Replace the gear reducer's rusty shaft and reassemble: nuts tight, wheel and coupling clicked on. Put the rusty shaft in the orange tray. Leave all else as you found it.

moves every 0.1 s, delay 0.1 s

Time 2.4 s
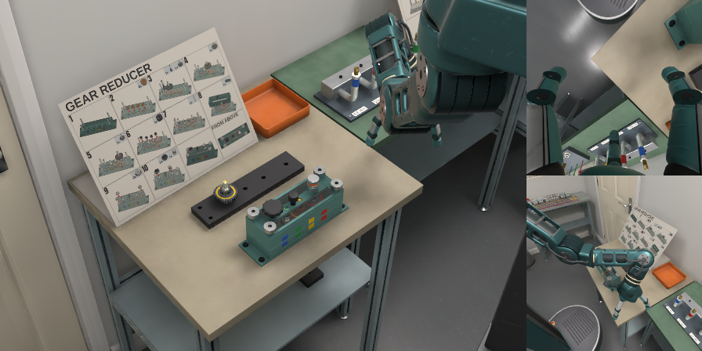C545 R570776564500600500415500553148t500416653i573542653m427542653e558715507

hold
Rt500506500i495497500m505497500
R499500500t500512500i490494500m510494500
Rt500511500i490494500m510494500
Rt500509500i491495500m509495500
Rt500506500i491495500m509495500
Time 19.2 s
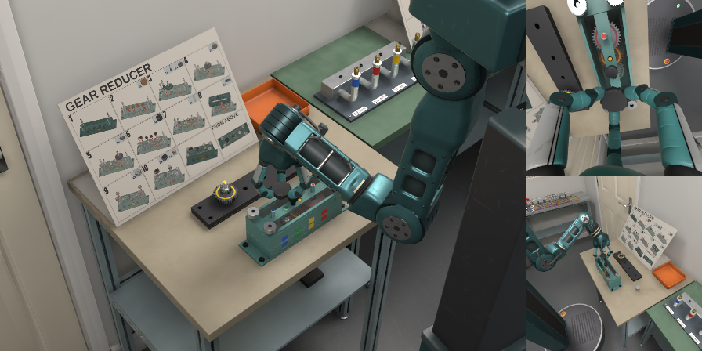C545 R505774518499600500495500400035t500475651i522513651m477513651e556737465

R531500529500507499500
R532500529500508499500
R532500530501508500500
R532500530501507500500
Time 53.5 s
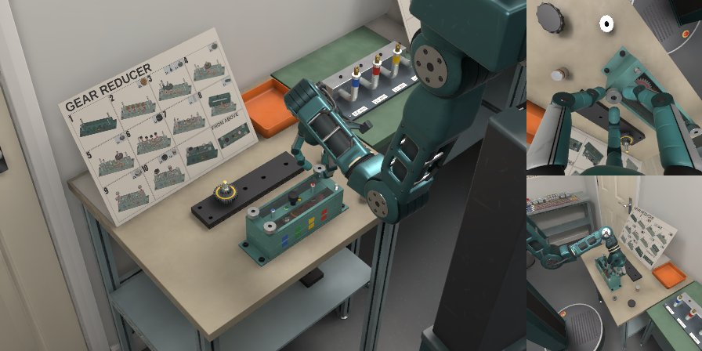C545 R523784542500600500441500420031t500476652i521512653m479512652e552735475

R500506500
hold
hold
Rt500502500i497498500m502499500
Rt500505500i495497500m504498500
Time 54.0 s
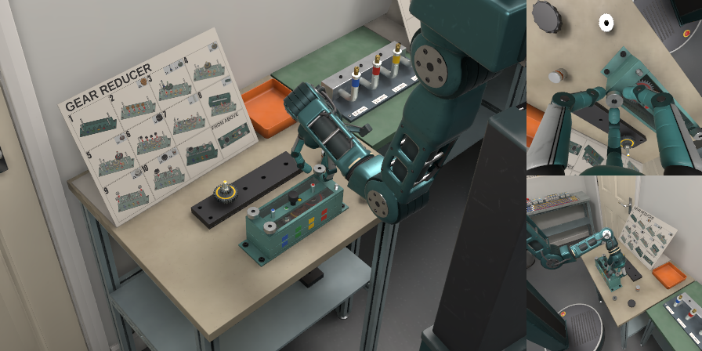C545 R523785542500600500441500420031t500476652i520512653m479512652e552735475

hold
Rt500505500i496497500m504498500
Rt500501500i498499499m501500500
Rt500508496i488493494m510494495
Rt500516492i479488487m519489489
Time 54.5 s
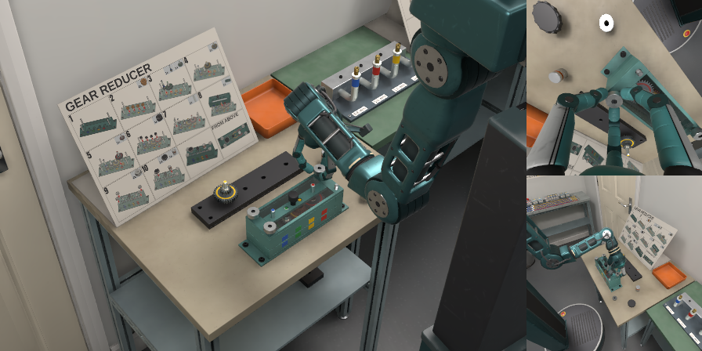C545 R523785542500600500441500420024t500480653i517510653m482510653e552735475

hold
R500500500500497500500t500514493i481489489m517490490
R500500500500478500500
R500500500500457500500
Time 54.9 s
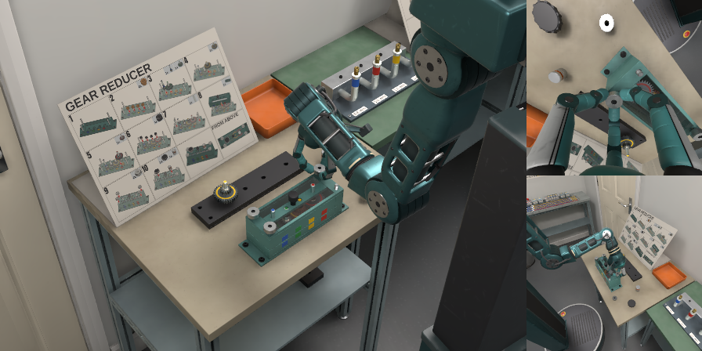C545 R523786542500600500446500416020t500481652i516509652m484509651e553736473

R500499500500447500500t500515492i480488488
R500499500501450501500t500517491i478487486m520488488
R500497500501469501500t500519490i476486484m522487486
R500496500t500519490i474485483m523486485
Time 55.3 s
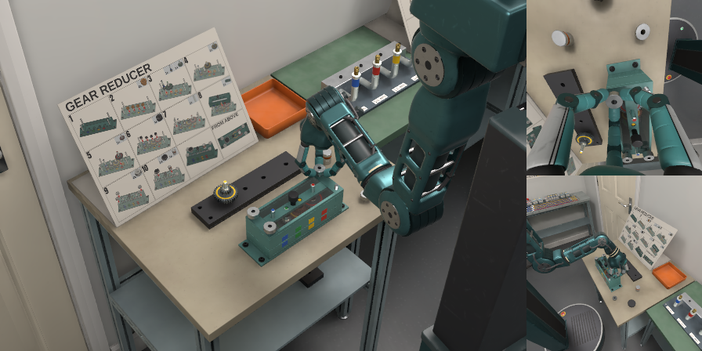C545 R523785542499600500514500401020t500482652i516509652m484509651e558737467

Rt500517491i477487485m521488487
R500500500500500500500t500513494i482489490m516491491
hold
hold
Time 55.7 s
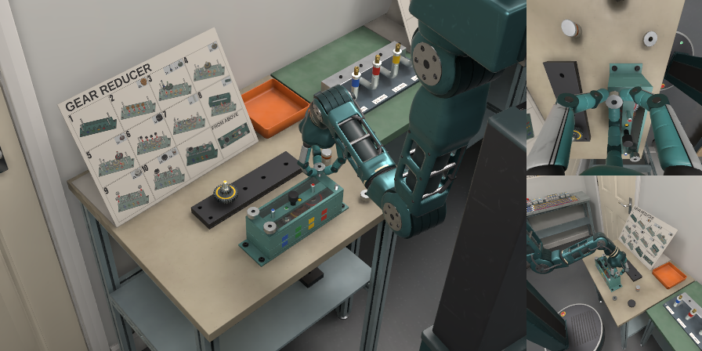C545 R523784542500600500518500402020t500482652i516509652m484509651e558737467

R500494500500501500500i482489489
R502490502500503500500
R507491507500505500500
R514496513500507500500
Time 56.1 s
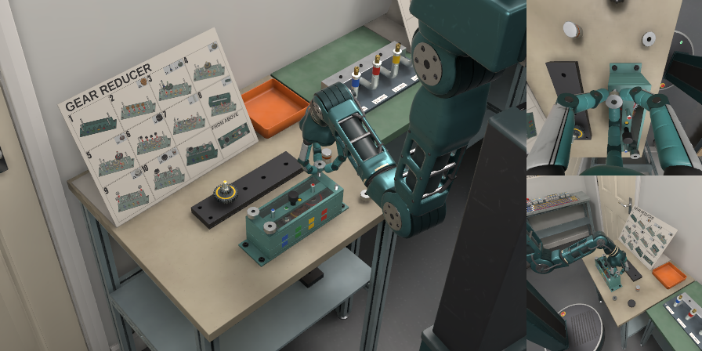C545 R524782542499600500516500401020t500482652i516509652m484509651e558737468

R522505520500508500500
R528516526500508500500
R527526526500508499500t500515493i481488489m517490490
R523533521500509499500t500517491i478487486m520488487
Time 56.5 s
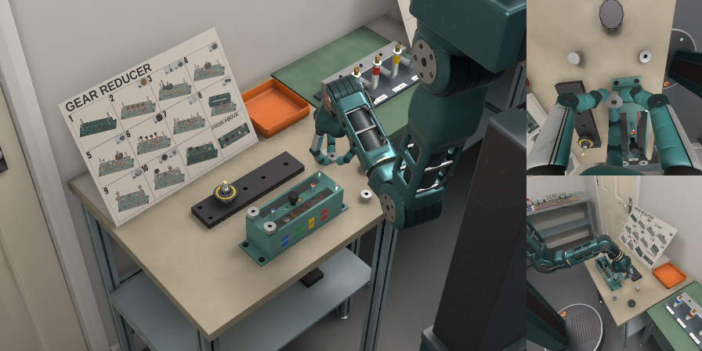C545 R532784551499600500505500400020t500482652i516509652m484509651e557736472

R514535513501509500500t500519490i476485484m522487486
R507534506501508500500i475485483m523486485
R502528502501508500500t500520490i475485483
R500522500501507500500i475485483
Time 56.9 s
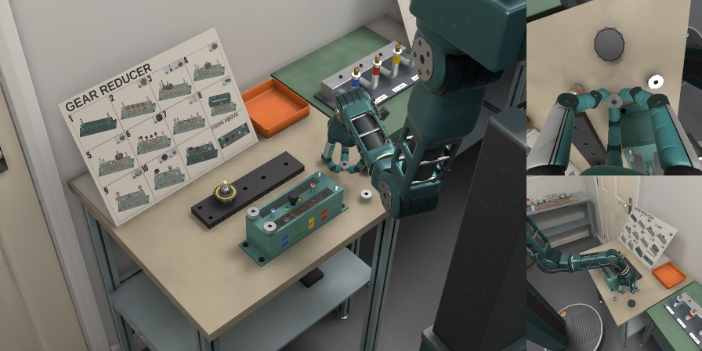C545 R539799557499600499492499400019t500482652i515509652m485509651e557735477

R500515499501505499500
R500509500500503499500t500515492i480488488m518489489
R500504500500502500500t500505498i493496497m506496497
Rt500499500i501500500m499500500
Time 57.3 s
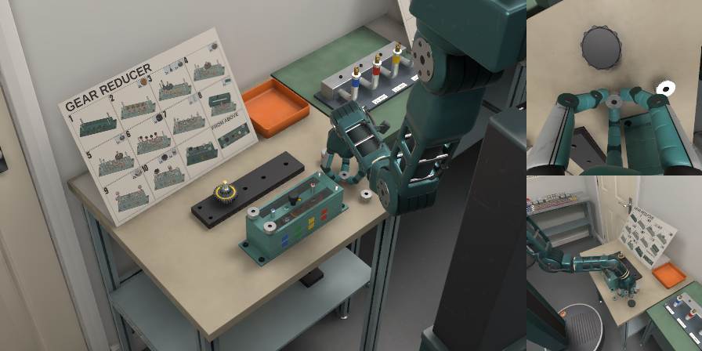C545 R539807557500600500484500401020t500482652i516509652m484509651e556735478

Rt500499500
R500501500t500499500i501501500m499501500
Rt500498500i502501500m499501500
Rt500496500i505503500m496502500
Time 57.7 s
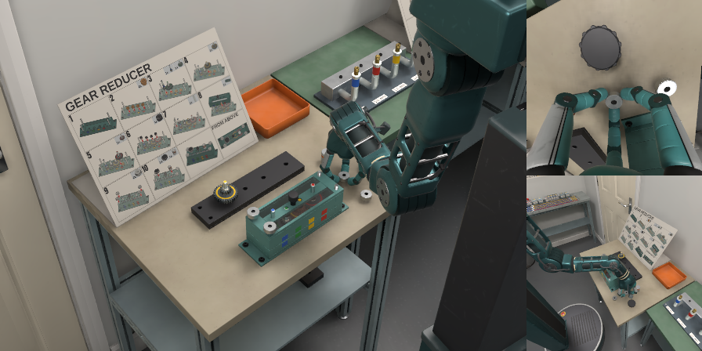C545 R539807557500600500483500401025t500479652i518510652m482510652e556735478

Rt500495500i506503500m495503500
Ri506503500m496502500
hold
Ri503502500
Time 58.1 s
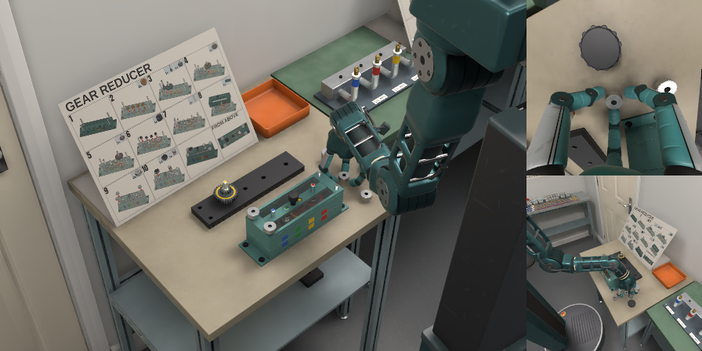C545 R539807557500600500483500401036t500474652i523513652m478513652e556735478

Ri501500500
Ri499500500
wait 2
R500494500m499501500
R500487500500501500500t500506498i492496497m507496497
R500476499500502500500t500502500i499499500m501500500
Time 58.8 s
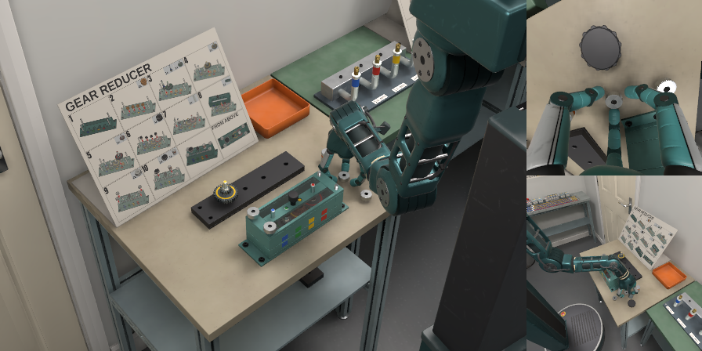C545 R539805557500600500483500401036t500474652i523513652m477513652e556735478

R498467498500503500500t500505498i493496498m506496498
R495463493500504500500t500513494i484491492m516491492
R490462487499504500500t500501500i499499500m501500500
R482463478499505500500t500494503i507504504m493504504
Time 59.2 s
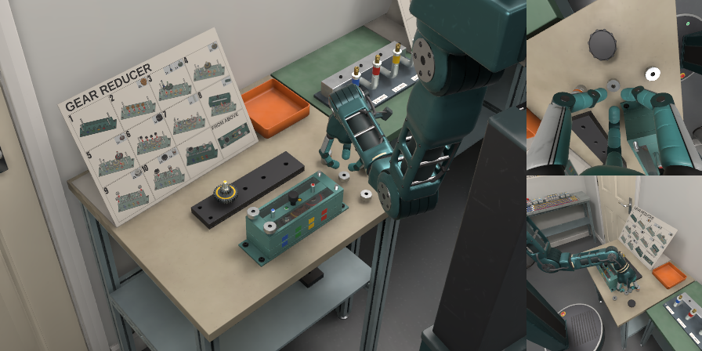C545 R538791555500600501478501402011t500485648i511506647m489506647e557736475

R477466471499505500500
R473477466499505500500
R471487464499506500500i502501500
R471494463499506500500
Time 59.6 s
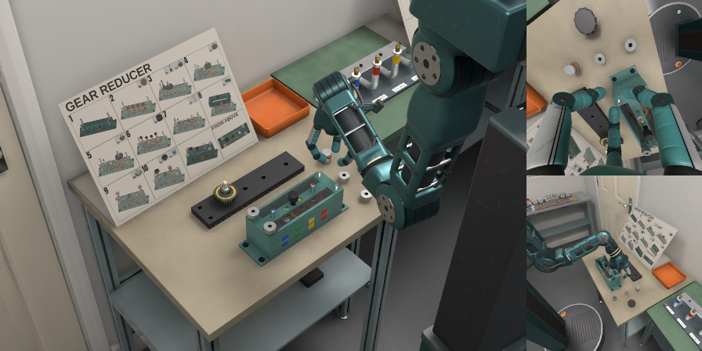C545 R528778542500600501470501404032t500476652i521512653m479512653e556736469

R471499464499505500500
R470501464499505500500
R470501464499505500500
R470500464499505500500
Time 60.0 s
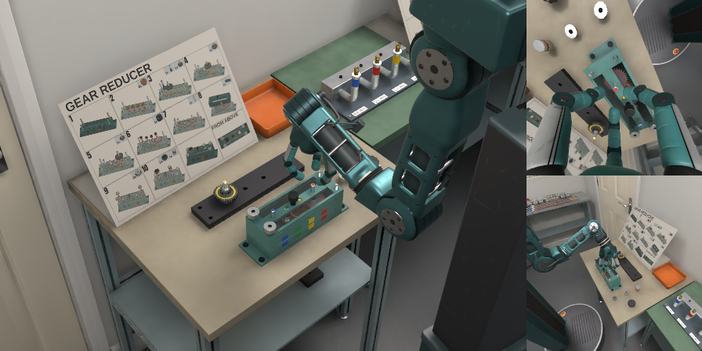C545 R515777526500600501463501407032t500476652i521512652m479512653e556737466

R471500464499505500500
R471501464499506500500
R472502465499506500500
R476507471499505501500
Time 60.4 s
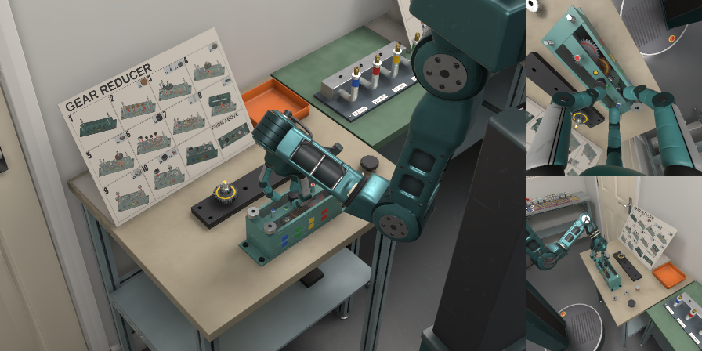C545 R503777510500600501455501411032t500476652i521512652m479512653e552736466

R481513477499505501500
R488518486499504500500
R494519494499503500500t500503500i498499500m503498500
R498515498t500505500i496498500m505497500
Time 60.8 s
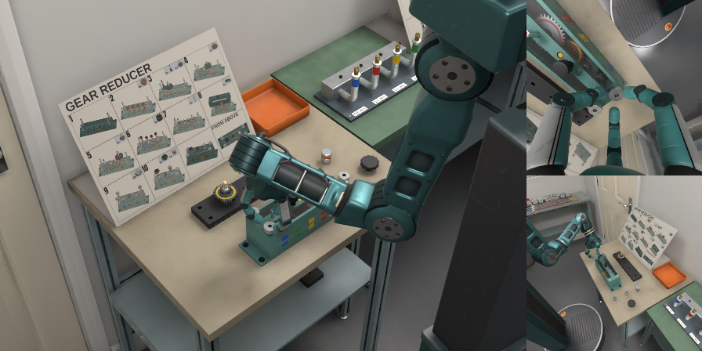C545 R496783501500600500449500414032t500476652i521512652m479512653e549736465

R500509500500501500500t500505500
R501504500500501500500t500505500i496498500m505497500
Rt500499500i496498500
Rt500506497i492496496m509495495
